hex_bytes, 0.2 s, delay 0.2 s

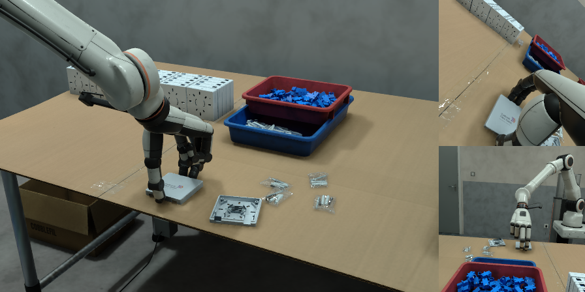R -101 509 940, 2 100 0, 49 -1 87, 80, tips 21 13 177, 33 114 178, 8 114 177, -14 57 88, -30 57 79. Camera 529, -1 42 91, 100 2 0

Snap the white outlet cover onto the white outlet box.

7FC80775C80080080085F8087ED8028008008008008008008018077EF7FB8057F2
